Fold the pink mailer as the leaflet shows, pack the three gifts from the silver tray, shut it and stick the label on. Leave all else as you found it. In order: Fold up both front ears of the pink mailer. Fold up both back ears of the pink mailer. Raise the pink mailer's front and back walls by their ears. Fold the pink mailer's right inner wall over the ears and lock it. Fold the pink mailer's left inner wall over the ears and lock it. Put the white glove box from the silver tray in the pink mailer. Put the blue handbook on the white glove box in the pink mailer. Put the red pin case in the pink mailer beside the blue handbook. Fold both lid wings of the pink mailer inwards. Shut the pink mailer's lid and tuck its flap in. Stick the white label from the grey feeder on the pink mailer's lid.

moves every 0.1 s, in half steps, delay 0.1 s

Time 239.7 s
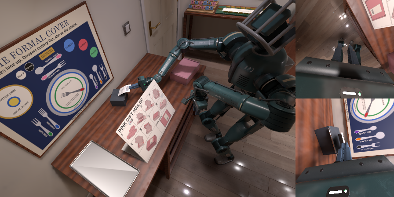C549 R440704465403517483483402502000e542658518 L542687384500600500482500598020e590620328

R556438570
R547452557
R527474534
R509492515
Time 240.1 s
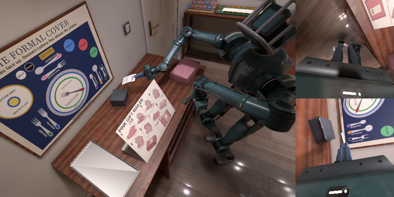C549 R450694476403517483483402502000e550651534 L542687384500600500482500598020e590620328

hold
R500500500500502500500
hold
hold
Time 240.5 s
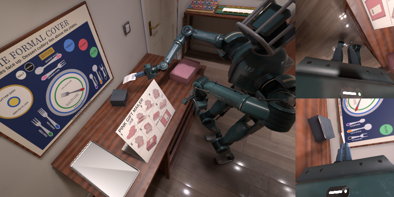C549 R450694477403517484483402502000e550651534 L542687384500600500482500598020e590619328

B500500499
B499499494
B497499485
B495498473
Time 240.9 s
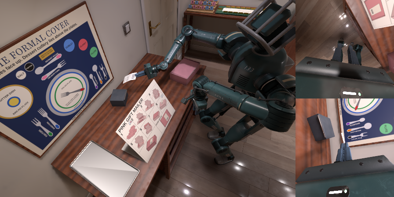C549 R451694480402517486483402502000e553651536 L541687386500600500484500599020e589619329

B493497461
B491496451
B489495442
B488495434
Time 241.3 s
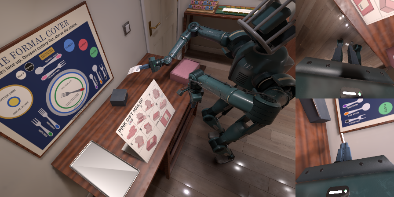C549 R462694507401517499483402504000e570651548 L539687401500600500497500600020e578619339

B486494427
B485494423
B485494420
B485494419
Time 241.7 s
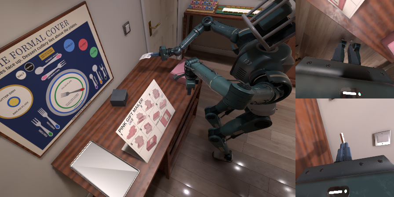C549 R487694548404517520485402508000e602651564 L539687428500600500519500598020e563619358

B485494419
B486494422
B486495425
B487495430
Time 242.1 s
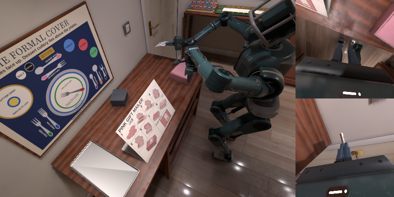C549 R522694583411517542487402511000e638651572 L545687454500600500541500591020e553619380

B489495438
B490496446
B492497455
B494497465
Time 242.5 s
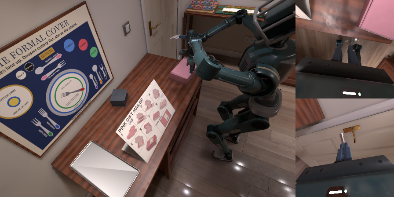C549 R552694602419517556489402513000e663651573 L553687471500600500556500583020e548619397

B496498477
B498499489
hold
hold
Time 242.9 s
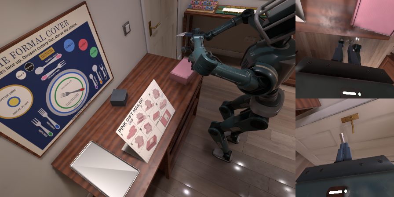C549 R560694606421517559489402514000e670651572 L555687476500600500559500581020e548619402

hold
hold
R508504464500494500500
R514508425501488502500
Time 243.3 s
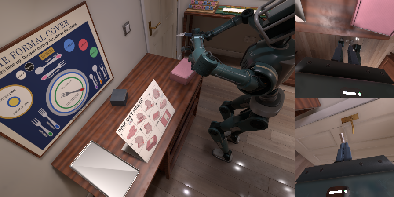C549 R560694604420517558489402514000e671651572 L555687476500600500559500581020e548619402

R520510393501484502500
R525512378501482502500e521504503
R526514365501480502500e510504501
R526516361504480502500e500510500 L498502504
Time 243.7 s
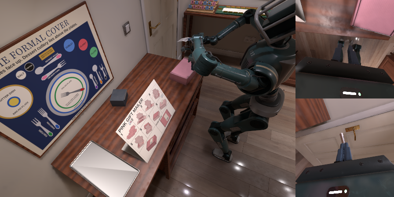C549 R565696579414515548489401511000e675652573 L555687476500600500559500581020e548619402

R523518360503480501500e490518499 L487506527
R516518364501482502500e472520497 L473508555
R499520368501486502500e437522490 L462512578
R484528370e409534480 L456516592
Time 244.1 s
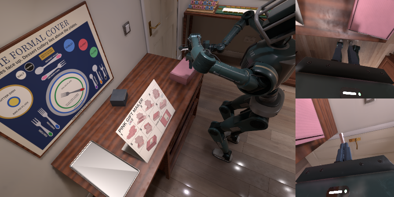C549 R568700551408514537489401508000e669656572 L551689485500600500559500581020e547621411

R471530372500496500500e388542465 L453518598
R468538378e390550456 L456520599
R469546399e404556449 L463526595
R472550423e429552455 L472532591
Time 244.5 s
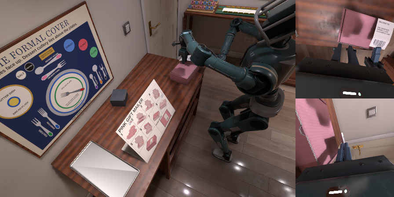C549 R562707526408514536488401508000e647666564 L542693506501600500559500581020e550627432

R487546456498500497500e459536469 L487548588
R500538481493500493500 L501560587
R507532493491500489500 L513572584
R507526496491500489500 L519574578
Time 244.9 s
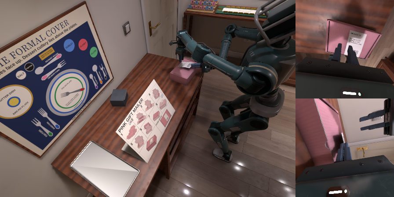C549 R561716519408519536484402512000e642672560 L541704524501600500559500581020e557640451

R505514497495500492500 L522570564
L520558547
L512536526
R500500500 L504512510
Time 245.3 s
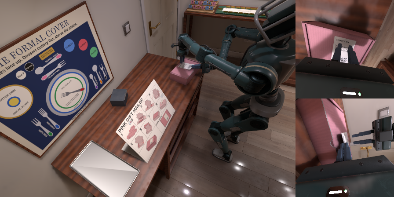C549 R562718519409523535481403514000e642672560 L545716534500600500559500581020e565651462

hold
hold
hold
hold
hold
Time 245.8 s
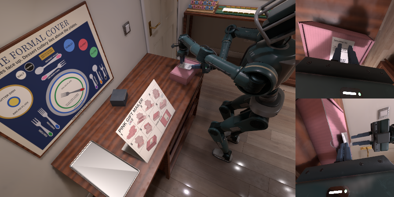C549 R562718519409523535481403514000e643672560 L545716534500600500559500581020e565651462

L497500499
hold
L500502500
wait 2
R501500502 L498516501
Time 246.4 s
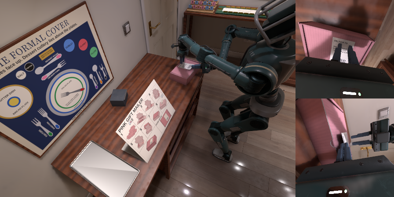C549 R562718519409523535481403514000e643672560 L545716534500600500559500581020e566651462

R503500505 L497530502
L498532501
R501500502500500500513 L500524500
R500496500 L500514500
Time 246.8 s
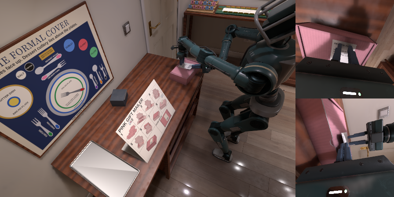C549 R562718520409523535481403514000e643672560 L544722534500600500559500581020e566655463

R500494500
R502494499
R508496495499500498500
R526498486497500495500
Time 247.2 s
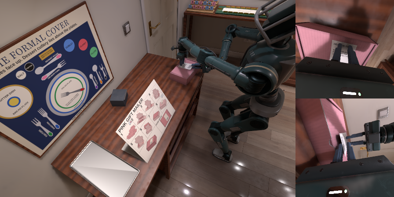C549 R563717519409523535481403514013e643671561 L544722534500600500559500581020e566655463

R544502472492500491500e504500502
R550514466488500484500e503504501
R542528466485500481500e500506500
R518546484488500484500
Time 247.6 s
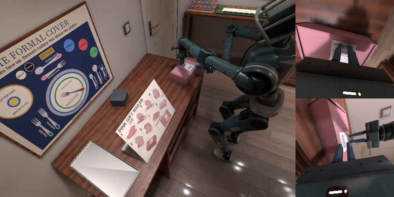C549 R571718514412533533473406520013e644672561 L544722534500600500559500581020e566655463

R496554500493500488500 L502508499
R488540510 L512508490e485482488
R489518509 L528510480
R493504504 L543510468
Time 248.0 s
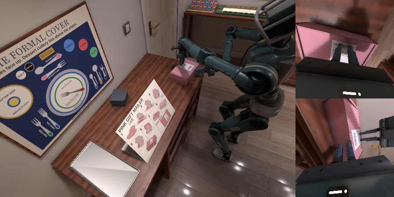C549 R571727513414541531466409525013e644675560 L546722533499600501559500581020e563651461

R495502503 L552510462
L555510460
L557510459
L554510461
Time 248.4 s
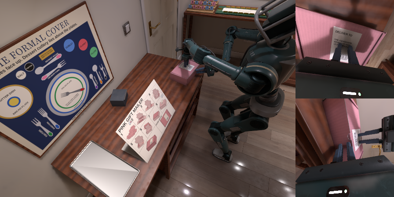C549 R571727513414540531466409525013e644675560 L555722526499600502559500581020e557644453

L549510465e491478482
L532510475
R500498507499500498500 L516504485
R522490519496502493500 L502482489
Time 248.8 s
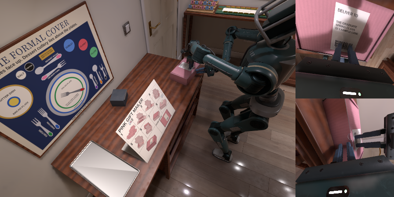C549 R571727513414541531466409525013e645675560 L562722521499600501559500581020e556641450

R548482538494504487537e547464534 L488454484498500497530
R567476557493510481500e564448542 L464438469
R571472576494516475500e575440540 L446442449
R569472587497520473500e582440536 L431452432
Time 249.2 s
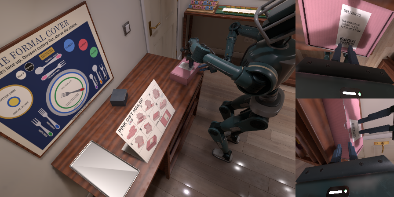C549 R582723523421551533458415530030e657666568 L558713516500600500559500581020e552635442

R565474591499520472500e588442530 L424458425
R556476585498520475500e578452522 L421462420498500501500
R546480568499516479500 L425466422
R526490538500510488500 L433470431
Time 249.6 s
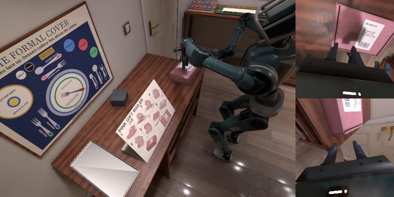C549 R594718540436565542448424538050e674656573 L542705500500600500559500581049e546630425

R509496514 L445476443
L467486466
L488496489
hold
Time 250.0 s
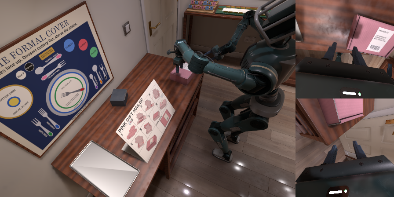C549 R596717543440567544446426539050e675655573 L533700490500600500559500581050e544630417

hold
hold
L500500500
hold
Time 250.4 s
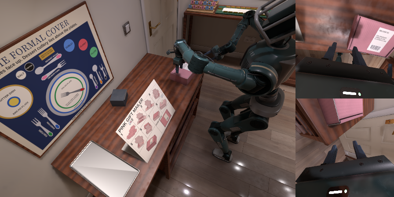C549 R596717543440567544446425540050e675655573 L533700490500600500559500581050e544630418

hold
hold
hold
hold
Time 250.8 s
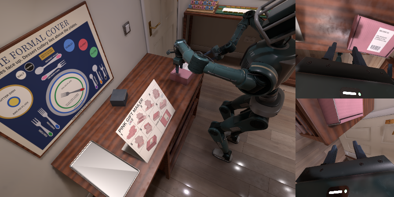C549 R596717543440567544446425540050e675655573 L533700490500600500559500581050e544630418

hold
hold
hold
hold
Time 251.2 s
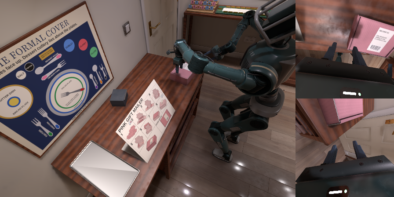C549 R596717543440567544446425540050e675655573 L533700490500600500559500581050e544630418

done
